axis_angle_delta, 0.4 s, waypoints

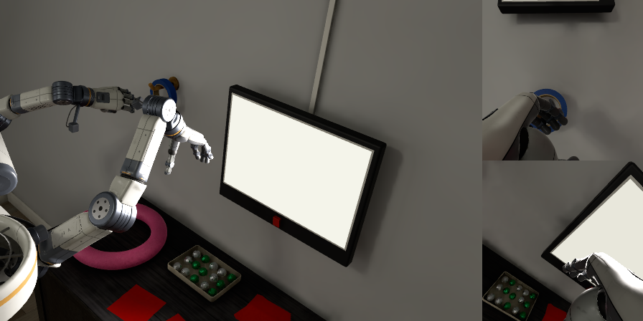R 466 -294 500, 0 0 -100, 100 0 0, 96, tips 15 -12 123, 21 106 124, 4 106 125, -13 107 122, -28 104 102. L 562 109 490, 74 37 -57, -57 79 -22, 46, tips 15 -17 124, 21 -77 125, 4 -78 125, -12 -78 122, -27 -80 110. Camera -275 -1045 1116, 70 52 -49, 64 -76 10

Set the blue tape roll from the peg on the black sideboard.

right position: 0.0 0.0 0.0
left position: 2.0 -3.7 2.3; rotation: 0.61 -0.51 -0.61 26.3; gripper: 4.6; thumb: 0.0 0.0 0.0; index: 0.0 0.0 0.0; middle: 0.0 0.1 0.0; ring: 0.0 0.0 0.0; little: 0.0 -0.1 0.0
